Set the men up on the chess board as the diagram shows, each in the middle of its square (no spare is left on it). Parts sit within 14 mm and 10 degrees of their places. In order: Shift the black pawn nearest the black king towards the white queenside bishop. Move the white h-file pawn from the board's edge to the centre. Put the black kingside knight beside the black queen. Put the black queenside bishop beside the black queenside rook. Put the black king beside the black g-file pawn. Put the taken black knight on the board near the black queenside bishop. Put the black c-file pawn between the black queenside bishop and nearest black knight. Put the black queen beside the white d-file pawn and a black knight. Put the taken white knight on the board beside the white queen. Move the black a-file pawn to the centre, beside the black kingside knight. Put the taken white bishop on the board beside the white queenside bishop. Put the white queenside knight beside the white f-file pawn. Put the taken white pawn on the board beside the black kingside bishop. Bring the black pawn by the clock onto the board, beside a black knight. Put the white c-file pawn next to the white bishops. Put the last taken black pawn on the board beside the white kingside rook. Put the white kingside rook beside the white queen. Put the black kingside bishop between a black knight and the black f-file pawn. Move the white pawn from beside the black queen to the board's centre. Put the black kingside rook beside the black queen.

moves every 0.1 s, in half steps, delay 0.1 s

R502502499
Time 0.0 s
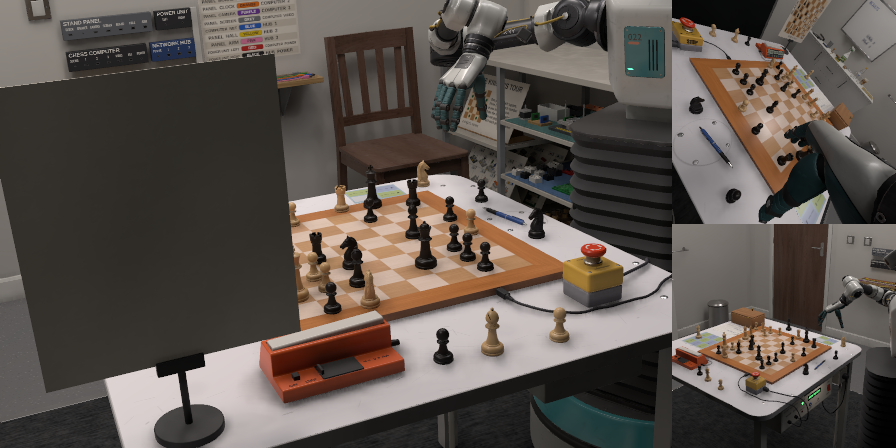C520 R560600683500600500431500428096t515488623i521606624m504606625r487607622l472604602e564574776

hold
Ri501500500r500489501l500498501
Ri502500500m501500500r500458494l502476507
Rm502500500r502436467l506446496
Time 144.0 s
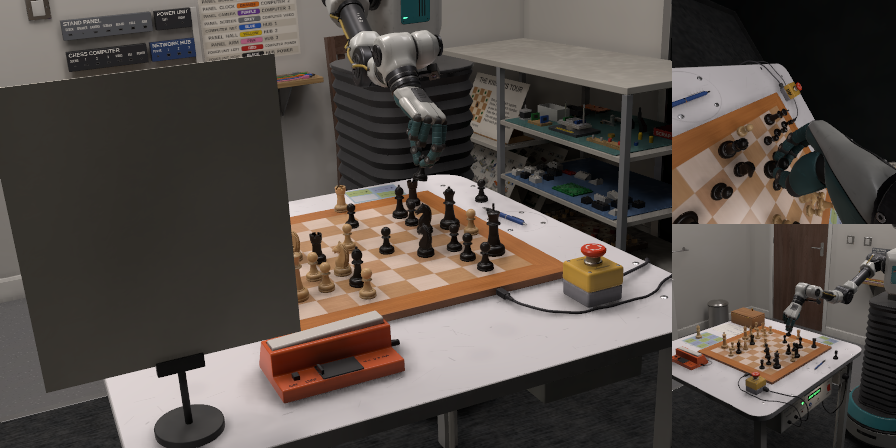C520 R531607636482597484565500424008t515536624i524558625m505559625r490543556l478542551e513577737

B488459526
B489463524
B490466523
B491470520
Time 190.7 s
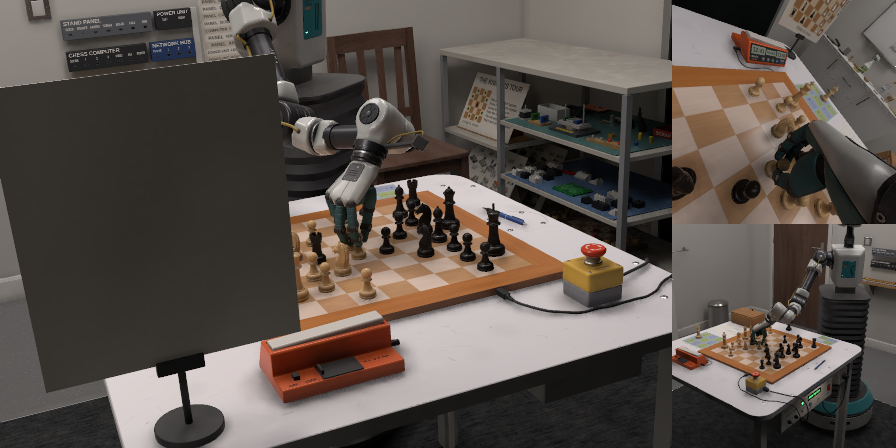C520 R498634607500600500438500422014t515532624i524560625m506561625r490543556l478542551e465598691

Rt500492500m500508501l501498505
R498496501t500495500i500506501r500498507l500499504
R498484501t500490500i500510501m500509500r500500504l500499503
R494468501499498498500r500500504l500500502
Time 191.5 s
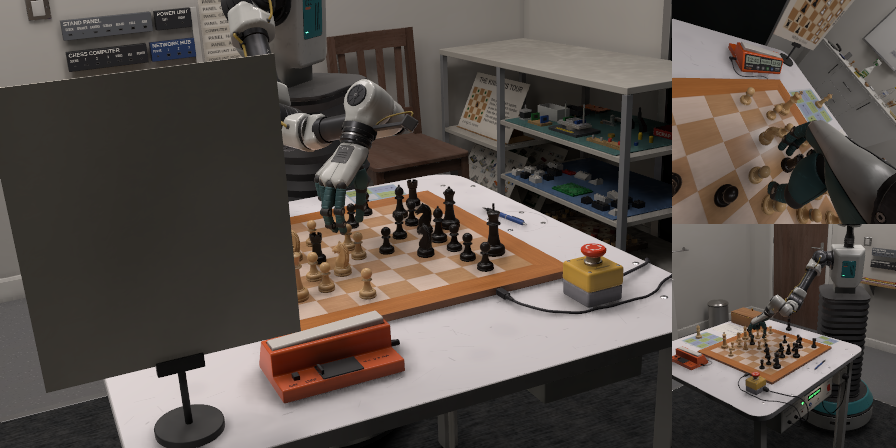C520 R493624607500600500442500419048t515515624i524578626m506578625r490541564l478540557e460598688

R431498498500482500500r500499501
R453504499500488500500r500499501l501500501
R476510500500492500500
R487510501l501499501
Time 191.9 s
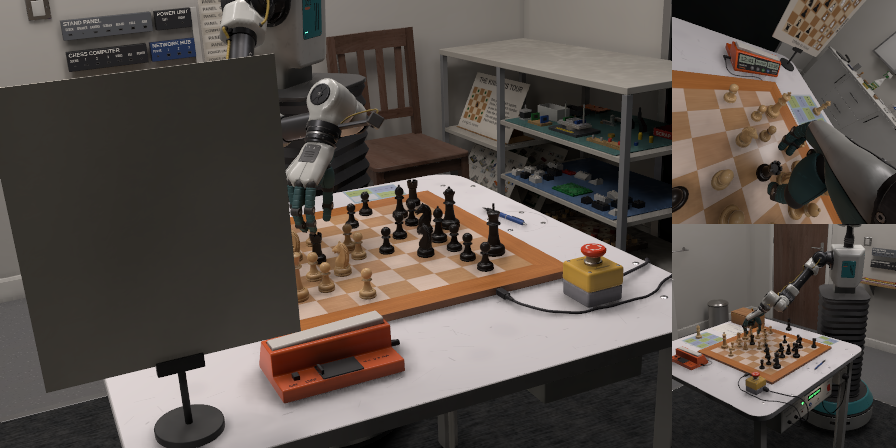C520 R479624606500600500452500412048t515515624i524578626m506578625r490540566l479540559e436596685

R495508502
hold
hold
R501514502t500506500i500493500m500495500
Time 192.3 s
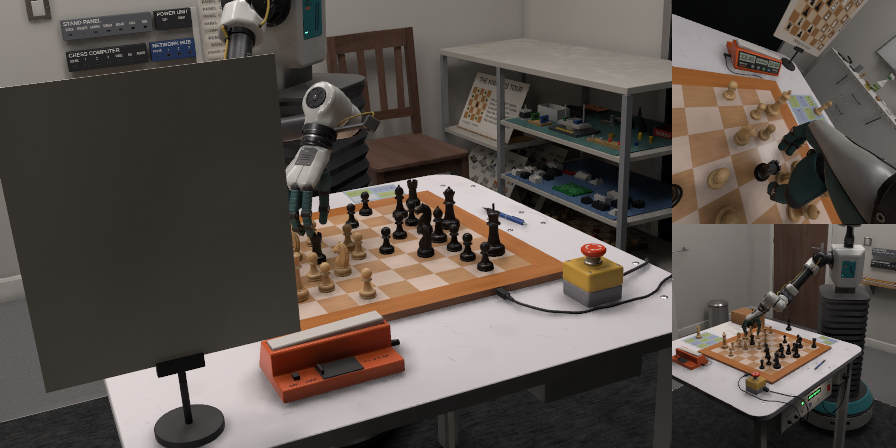C520 R478625606500600500452500412048t515515624i524578626m506578625r490540566l479539560e435596685

R503524501t500512500i500487500m500489500
R501526502t500512500i500487500m500489500
R501520502500500500500t500511500i500487500m500488500
R499516503t500510500i500493500m500489500
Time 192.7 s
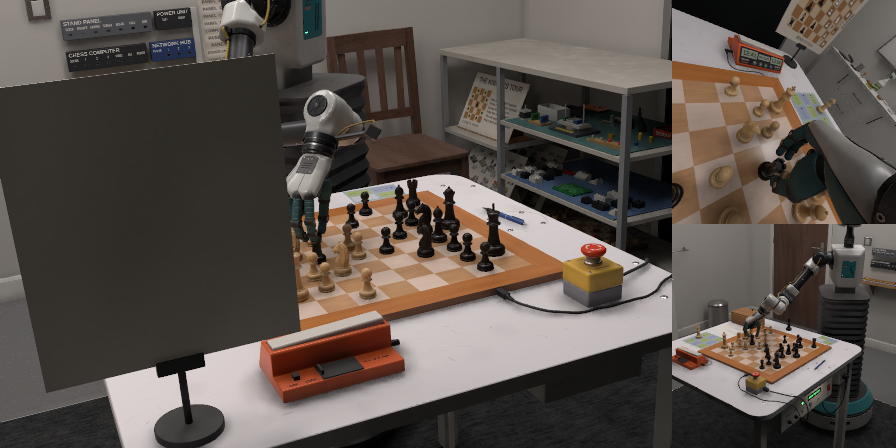C520 R479630606500600500452500412023t515527624i524564626m506567625r490540566l479539560e436597687

R501510502t500508500i500494499m500495500
R501506502t500498500i500498499m500496500
R501506502t501502499i499496499m500500499r500500499l500500499
Rt501507497i499495498m500497498r500500497l500500498
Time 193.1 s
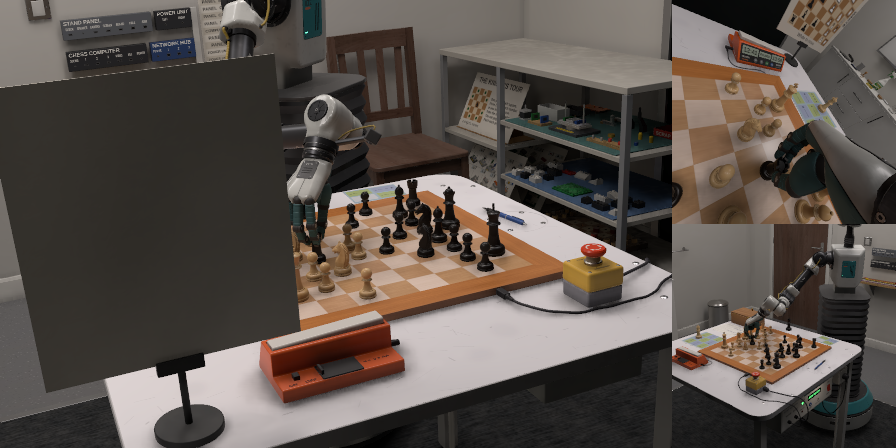C520 R479631606500600500452500412016t515529625i524560625m506561625r490540566l479539560e436598687

Rt501509497i499496499m500499499l501500497
Rt501509498i499495499m500497499r500500497
Rt501507498r500500497l501501497
R501498502t501506499r500500497
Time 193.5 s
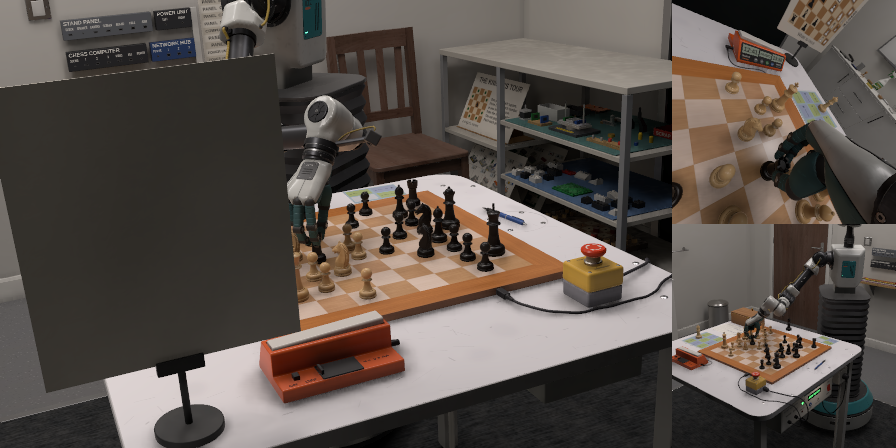C520 R479631606500600500452500412014t515531624i524560626m506561625r490540563l479539557e436598687

R501494502r500500497l500500498
R500486500r500500497l500500498
R501478502
R501476502
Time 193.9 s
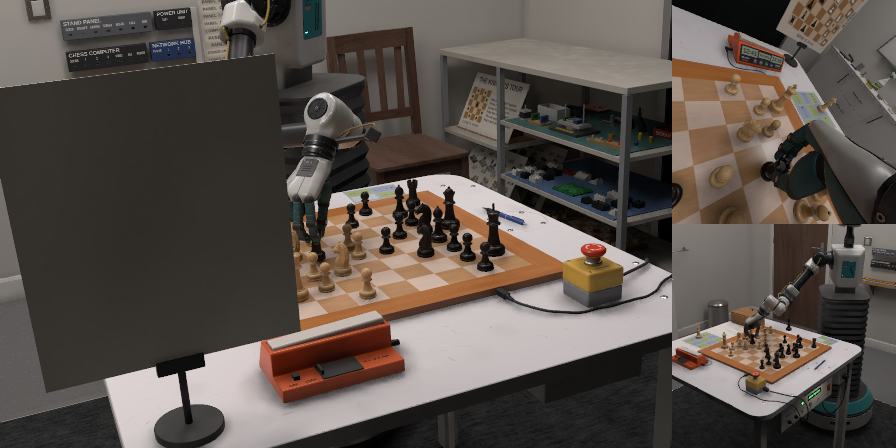C520 R479629606500600500452500412014t515530624i523559626m506560625r490540559l479540554e436597686

R498482501t501507498i500496499m500498500r500501499l500501499
R500490500
R501496502
Rr499501499l500501499
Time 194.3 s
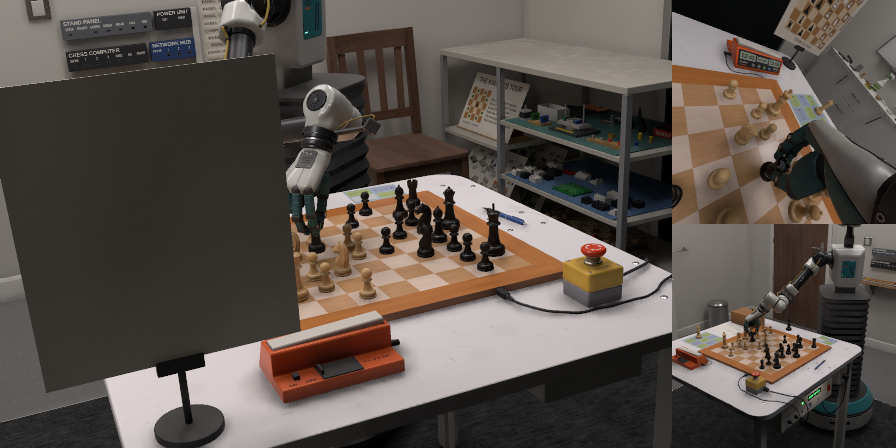C520 R479626606500600500452500412014t515531624i524559626m506561625r491540558l479541553e435596686

hold
R501498502
R503482503i499495498m500497498r500501499
R509462505t501507498
R521444508500498500500r500501499
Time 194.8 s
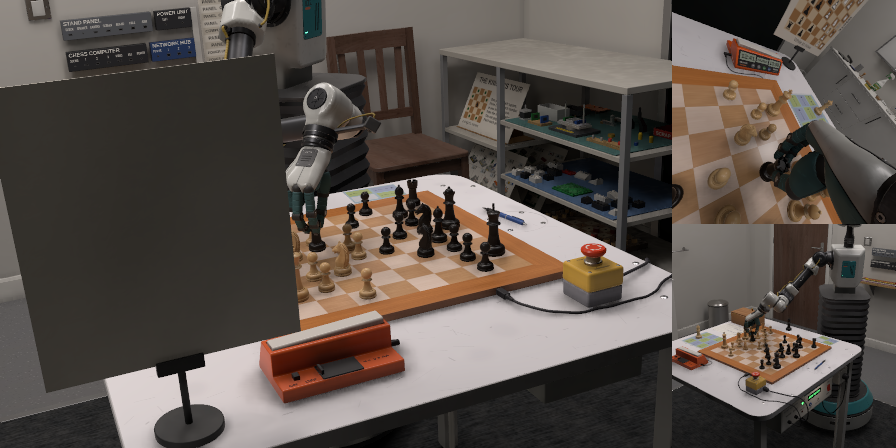C520 R479623606500600500452500412014t515531624i524559626m506560625r490541557l478541552e436595684

R539436513500496500500t501508498r500501499l500500499
R565442521500496500500
R582456526500494500500
R593470530501494502500
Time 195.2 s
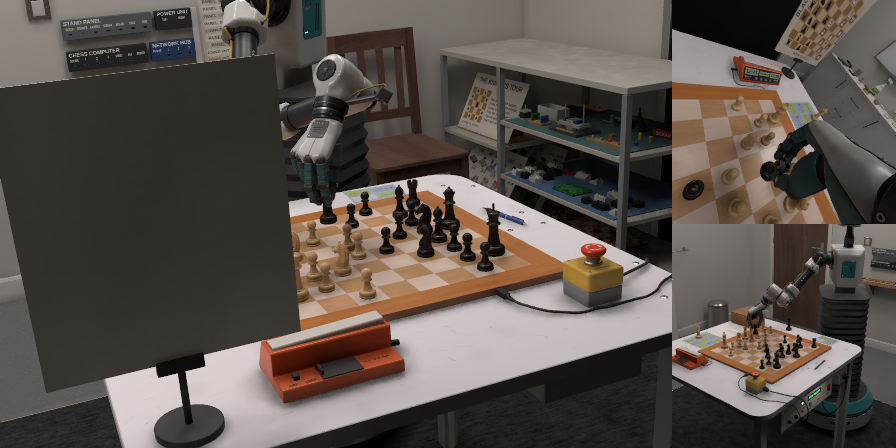C520 R487612608500600500454500411014t515531624i524559625m506560625r490542556l478541551e445595684

R594484532501494502500
R598494532500492500500
R595498531500492500500
R598500532499494498500
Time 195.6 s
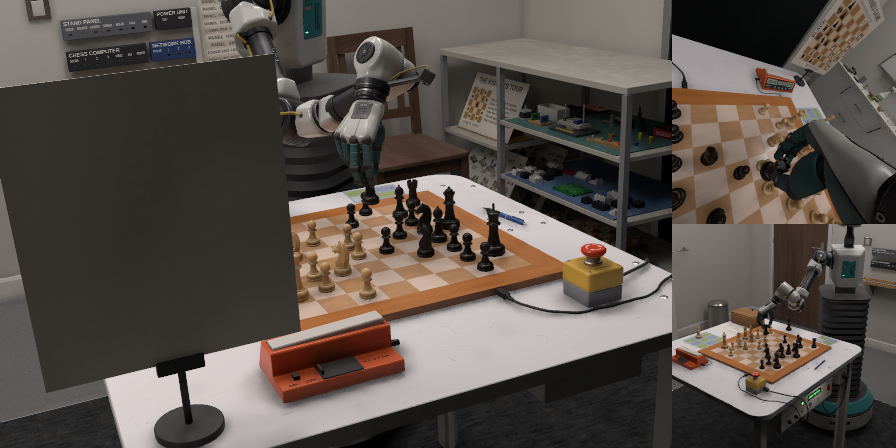C520 R507607614500600501459500409014t515531624i524559625m506560625r490542556l478541551e469596690

R595502531497494499500
R595504531498492501500
R598504532500492500500
R596510533499494498500
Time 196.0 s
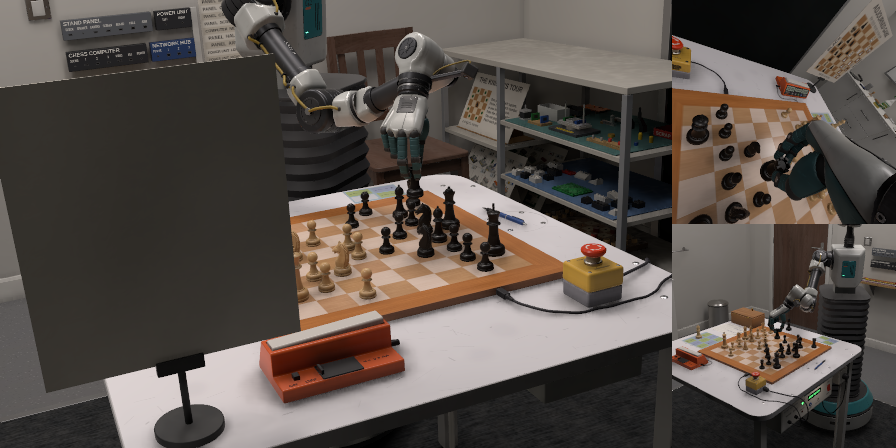C520 R529608621500600500464500407014t515531624i524559625m506560625r490542556l478541551e487592697

R588520530499494498500
R563548522
R535572515500496500500
R514584507
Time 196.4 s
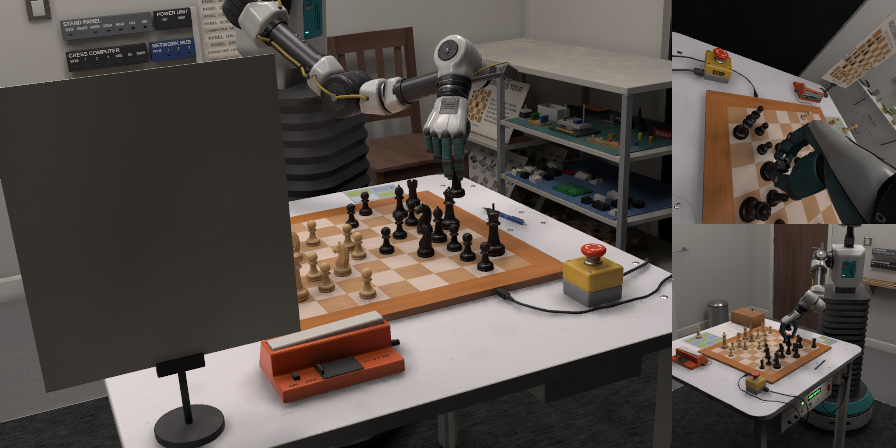C520 R547613626500600500467500406014t515531624i524559625m506560625r490542556l478541551e499586703

R503576503
R499556503
R499536503
R499522503
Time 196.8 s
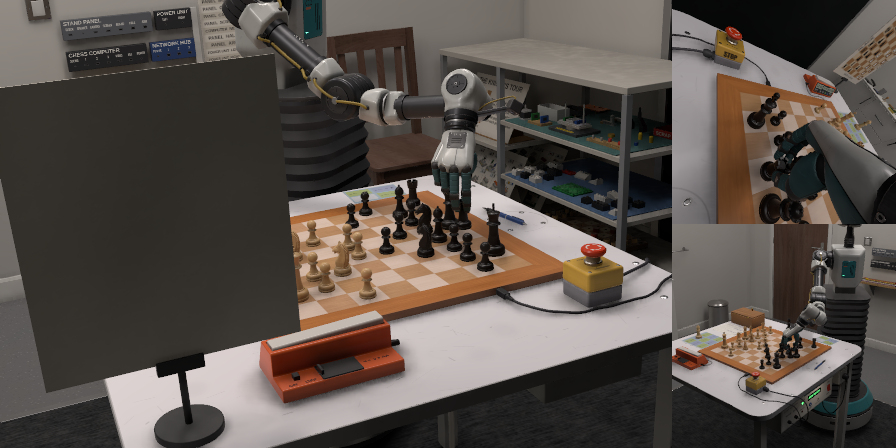C520 R549628627500600500469500405014t515531624i524559625m506560625r490542556l478541551e498588705

R499514503
R499506503
hold
hold
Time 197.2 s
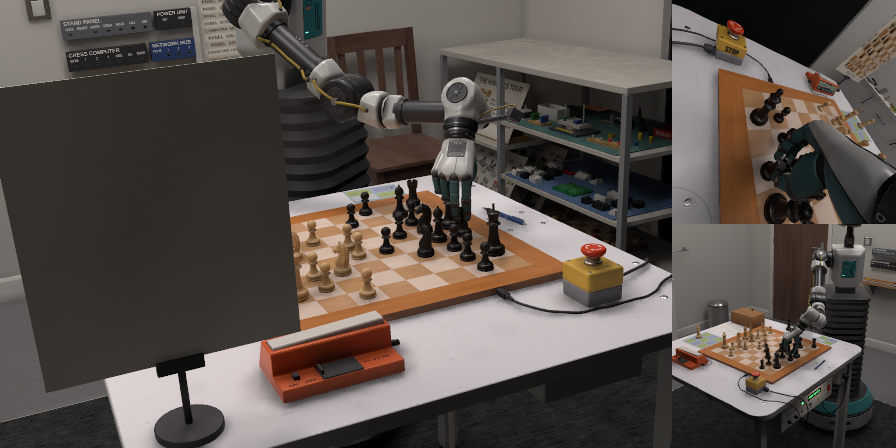C520 R549632627500600500468500405014t515531624i524559625m506560624r490542556l478541551e498589706

R498504501t501506499i499496499m500498500
Rt500502500i500499500m500499500
Rt500499500i500501500m500501500
Rt500497500i500504500m500503500
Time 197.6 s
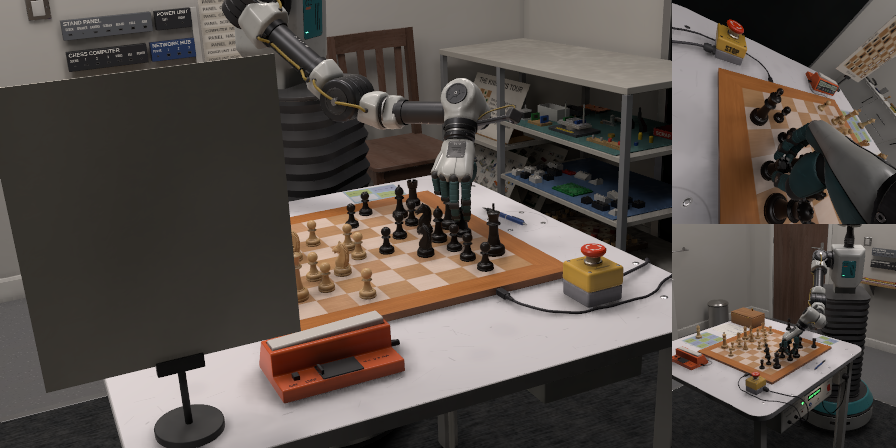C520 R549632627500600500469500405014t515530624i524559626m506560625r490542556l478541551e498589705

Rt500495500i500506500m500506500
Rt500490500i500513500m500510500r500499502l500500503
Rt500494500i500510500r500498506l500499503
R501498502t500498500i499506500m500505500r500500505l501498506
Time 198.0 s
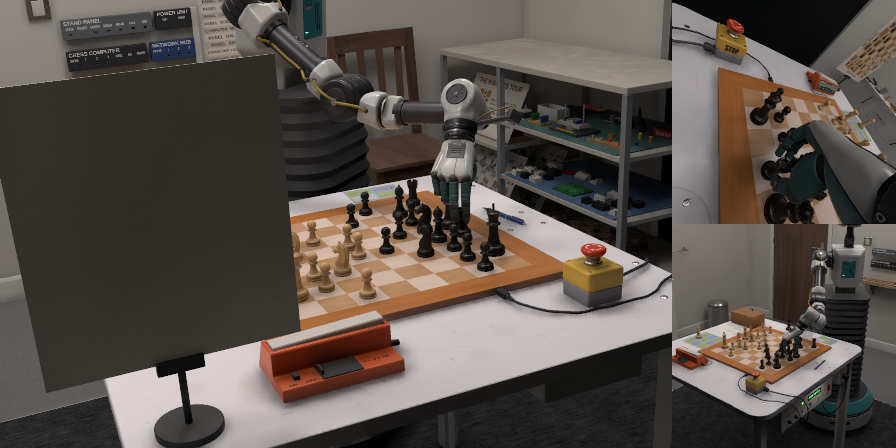C520 R549632627500600500468500405030t515523624i524568626m506568625r490542557l478541552e498589705

R502484504t500495500i499507500m500507501r500499503l501499504
R502464505r500500502l500500503
R509442509r500500502l500500502
R518430516r500500502
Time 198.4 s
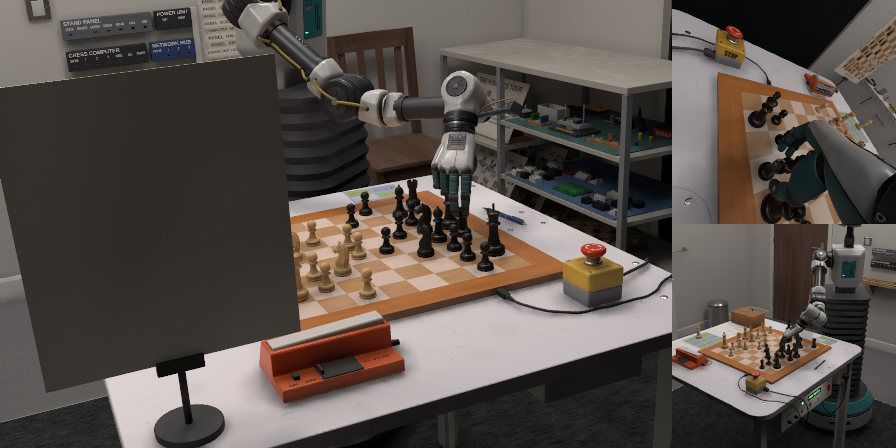C520 R549627627500600500468500405043t514518624i523576626m506576626r490541562l478540557e498588705

R539432533r500500502
R559442548r500500502l501500501
R574458556r500500502
R576466560
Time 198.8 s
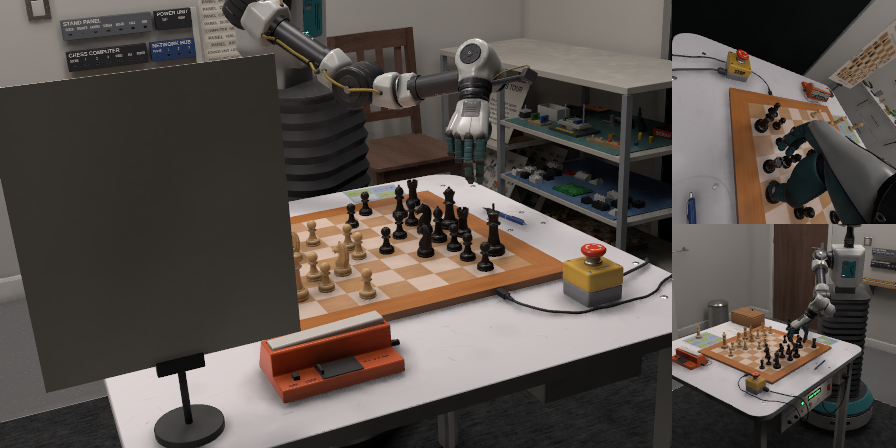C520 R562612636500600500468500405045t515517624i523577625m506576626r490541565l479540559e508580709

R562452549r500499501l500499501
R539436533
R519438518499500498500
R506454508
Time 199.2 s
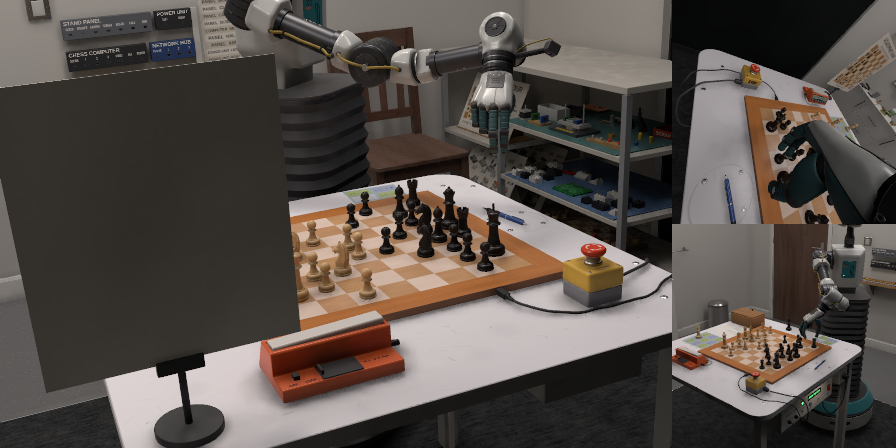C520 R571600643500600500468500405045t515517624i523577625m506576626r490540566l479539560e515570713

R501476502
hold
hold
hold
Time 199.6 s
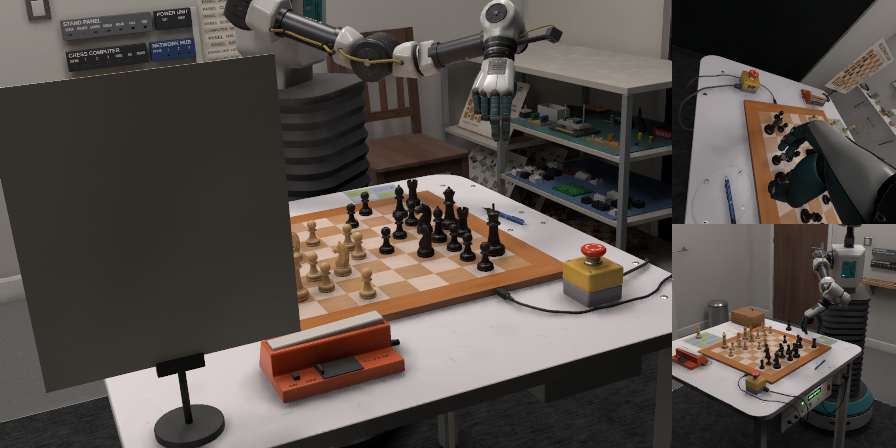C520 R572597643500600500468500405045t515517624i523577625m506576626r490540566l479539560e515568713

hold
hold
hold
hold
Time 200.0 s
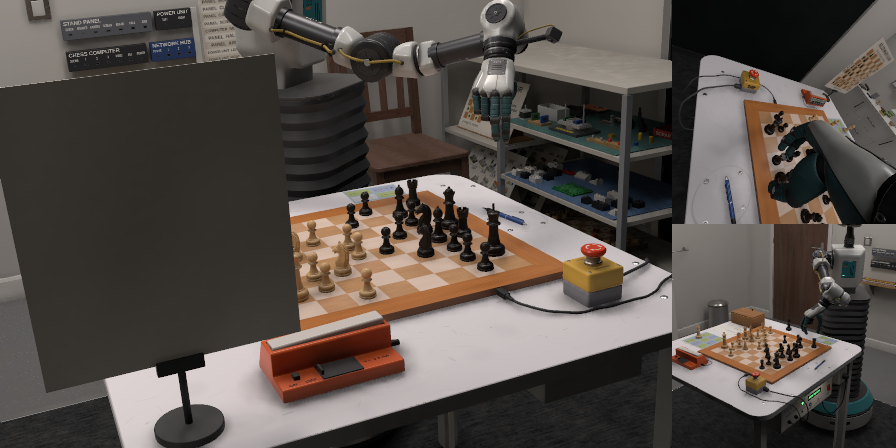C520 R572597643500600500468500405045t515517624i523577625m506576626r490540566l479539560e515568712

hold
hold
hold
hold
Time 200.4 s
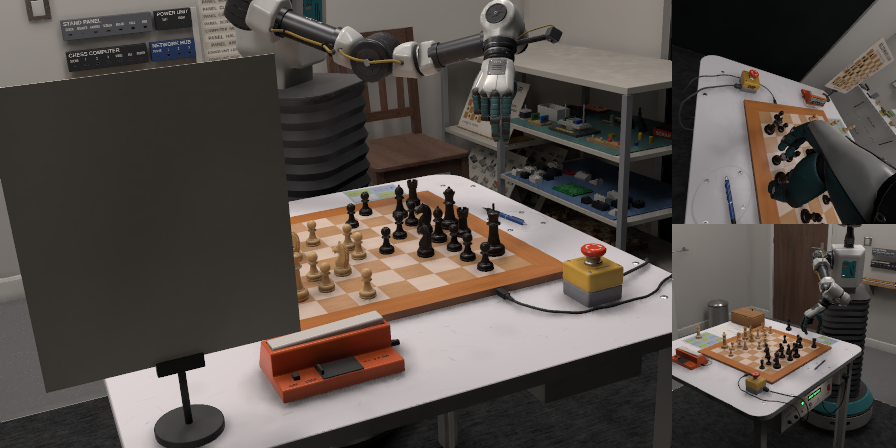C520 R572597643500600500468500405045t515517624i523577625m506576626r490540566l479539560e515568712

done
